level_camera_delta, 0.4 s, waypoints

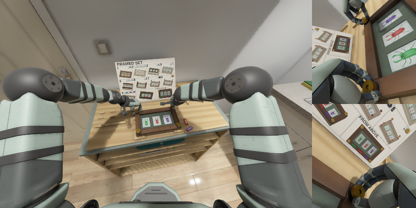R 113 537 471, 1 100 -1, 8 1 100, 15, tips 8 26 103, 20 53 105, 5 53 104, -8 37 47. L -127 539 429, 0 100 -1, -78 0 -62, 20, tips 18 -23 104, 20 -56 105, 4 -54 105, -8 -36 47. Base. Head 0 47. Camera 1450, 0 74 68, 100 0 0

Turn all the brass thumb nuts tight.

R499500500500501500485t515524490i498489496m499489496r500500500 L502500498500500500516t495507500i500494500m501491500r500502505 B500500500
